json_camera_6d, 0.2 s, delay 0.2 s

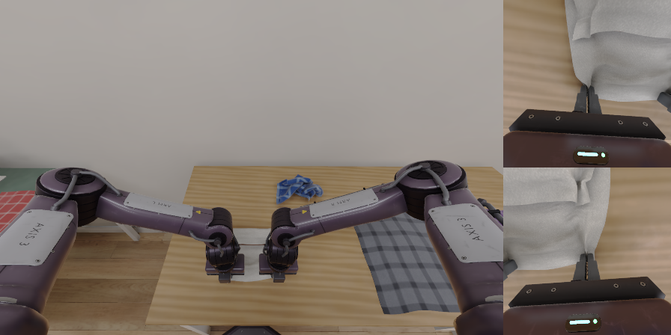R 77 357 633, 0 70 71, 100 0 1, 2. L -77 358 632, 0 70 71, 100 -1 1, 3. Base. Head 0 45. Camera 1534, 0 -70 -71
{"right": {"position": [0.077, 0.357, 0.633], "rotation": [-0.006, -0.712, 0.702, 1.000, -0.002, 0.007], "gripper": 0.002}, "left": {"position": [-0.077, 0.358, 0.632], "rotation": [-0.009, -0.710, 0.704, 1.000, -0.005, 0.007], "gripper": 0.003}, "base": [0.000, 0.000, 0.000], "head": [-0.002, 0.786]}

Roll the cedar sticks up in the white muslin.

{"right": {"position": [0.078, 0.342, 0.622], "rotation": [-0.006, -0.694, 0.720, 1.000, 0.005, 0.014], "gripper": 0.003}, "left": {"position": [-0.078, 0.342, 0.623], "rotation": [-0.008, -0.698, 0.716, 1.000, -0.012, 0.000], "gripper": 0.004}, "base": [0.000, 0.000, 0.000], "head": [-0.001, 0.786]}
